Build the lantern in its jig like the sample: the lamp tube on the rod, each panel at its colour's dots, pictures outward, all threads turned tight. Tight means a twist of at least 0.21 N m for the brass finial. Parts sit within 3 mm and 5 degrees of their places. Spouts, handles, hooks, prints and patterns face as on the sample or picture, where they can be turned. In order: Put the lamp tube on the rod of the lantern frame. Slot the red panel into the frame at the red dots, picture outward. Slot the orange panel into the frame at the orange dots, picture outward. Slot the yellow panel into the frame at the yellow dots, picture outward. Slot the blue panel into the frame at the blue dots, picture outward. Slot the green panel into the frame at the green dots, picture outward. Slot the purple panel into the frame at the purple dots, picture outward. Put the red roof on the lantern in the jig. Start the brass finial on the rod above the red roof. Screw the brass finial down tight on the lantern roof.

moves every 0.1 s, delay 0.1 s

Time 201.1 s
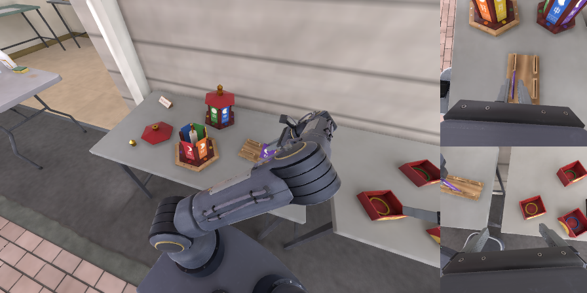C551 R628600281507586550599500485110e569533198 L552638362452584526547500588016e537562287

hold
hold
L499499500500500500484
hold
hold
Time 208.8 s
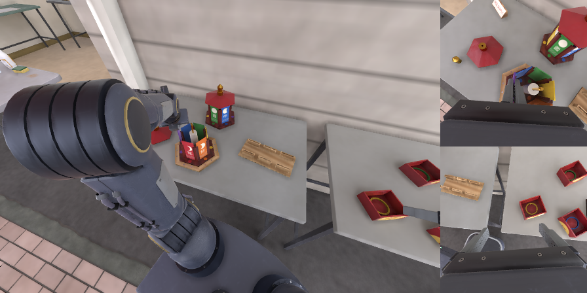C551 R628600281507586550599500485110e569533198 L453623377489584553598499521002e466528283

L500535499e488503526
L500528499e491503522
L501517500e496503516
L501508500e499502508
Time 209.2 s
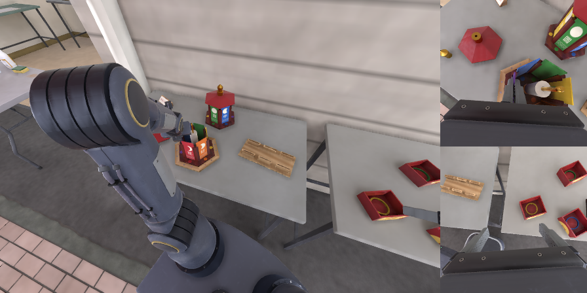C551 R629600281507586550599500485110e569533198 L453635377490584553598499521002e463529291

Le499501503
L500502499
hold
hold
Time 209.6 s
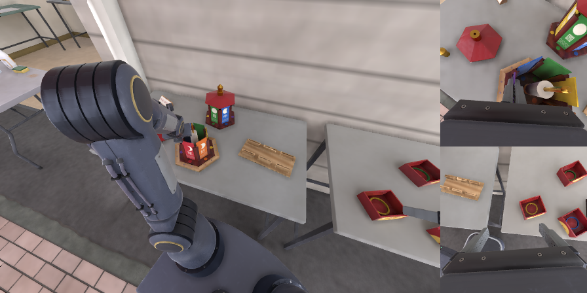C551 R628600281507586550599500485110e569533199 L453637377489584553598499521002e463530293

L500502499500500500516
hold
hold
hold
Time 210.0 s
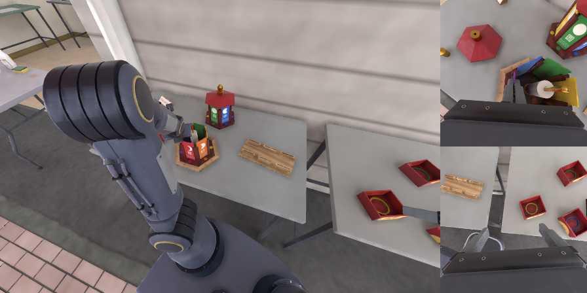C551 R628600281507586550599500485110e569533199 L453637377489584554598499521002e464530293

hold
hold
hold
hold
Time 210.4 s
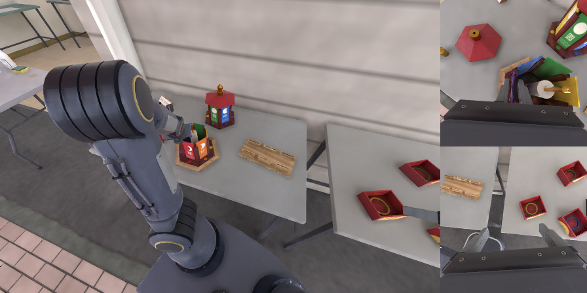C551 R628600281507586550599500485110e569533198 L453637377489584553598499521018e464530293

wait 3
L499499500
hold
hold
L500499499
